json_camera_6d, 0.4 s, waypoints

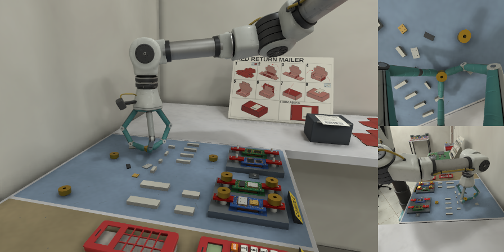R -115 92 729, -2 96 29, -27 -28 92, 19, tips 0 -15 166, 15 9 167, -14 8 166. Base. Camera 298, 2 -95 -30
{"arm": {"position": [-0.115, 0.092, 0.729], "rotation": [-0.963, 0.063, -0.260, -0.267, -0.281, 0.922], "gripper": 0.019, "thumb": [0.000, -0.015, 0.166], "index": [0.015, 0.009, 0.167], "middle": [-0.014, 0.008, 0.166]}, "base": [0.000, 0.000, 0.000]}

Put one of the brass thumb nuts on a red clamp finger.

{"arm": {"position": [-0.115, 0.078, 0.724], "rotation": [-0.964, 0.064, -0.260, -0.267, -0.281, 0.922], "gripper": 0.004, "thumb": [0.000, -0.010, 0.164], "index": [0.007, 0.004, 0.164], "middle": [-0.007, 0.004, 0.164]}, "base": [0.000, 0.000, 0.000]}
